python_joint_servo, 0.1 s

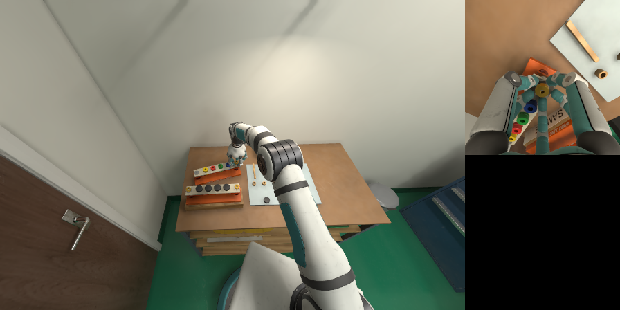R joints -39 63 61 0 56 -154, 598 437 945, 0 0 -100, -98 -22 0, 33, tips 0 -25 147, 23 -7 147, 15 20 147, -14 20 146, -23 -7 147. Torso joints 796. Base. Camera 15 220 1738, 60 25 -76, 39 -92 0
arm.servo_j([-0.679, 1.096, 1.060, 0.004, 0.985, -2.685])
arm.gripper.move(0.033)
arm.move_thumb(0.000, -0.025, 0.147)
arm.move_index(0.023, -0.007, 0.147)
arm.move_middle(0.015, 0.020, 0.147)
arm.move_ring(-0.014, 0.020, 0.146)
arm.move_little(-0.023, -0.007, 0.147)
torso.move(0.796)
base.move(0.000, 0.000, 0.000)

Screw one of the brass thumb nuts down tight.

arm.servo_j([-0.680, 1.105, 1.051, 0.004, 0.986, -2.658])
arm.gripper.move(0.022)
arm.move_thumb(0.000, -0.019, 0.147)
arm.move_index(0.018, -0.006, 0.147)
arm.move_middle(0.012, 0.016, 0.147)
arm.move_ring(-0.009, 0.013, 0.146)
arm.move_little(-0.018, -0.005, 0.147)
